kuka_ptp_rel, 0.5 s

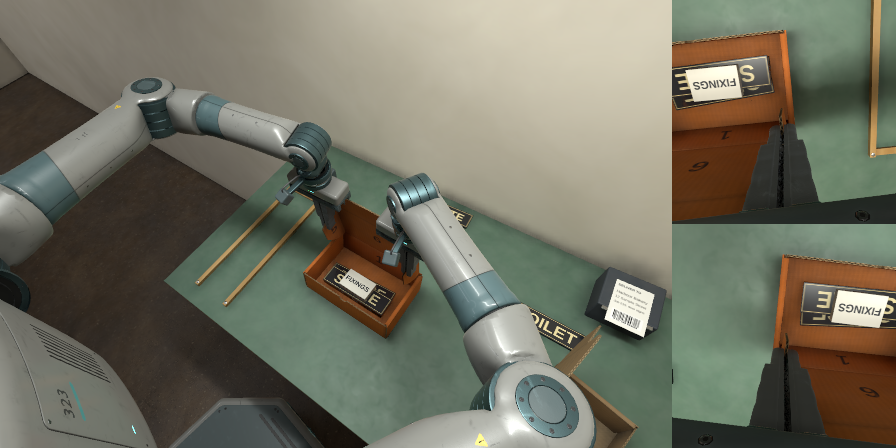R joints 81 26 -90 91 79 -84 58, 652 -103 185, 6 1 -100, -12 99 0, 2. L joints 81 29 -90 99 78 -86 82, 618 115 186, 6 1 -100, -20 98 0, 2. Torso joints 814. Base. Camera 302 -337 946, 35 47 -81, 72 -69 -9

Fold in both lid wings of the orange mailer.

R: PTP_REL {A1 -8.10, A2 7.86, A3 -6.35, A4 24.30, A5 -39.12, A6 5.50, A7 24.44}
R: GRIP(0.0)
L: PTP_REL {A1 -5.16, A2 -0.41, A3 -11.10, A4 20.51, A5 -36.69, A6 -5.57, A7 25.69}
L: GRIP(0.0)
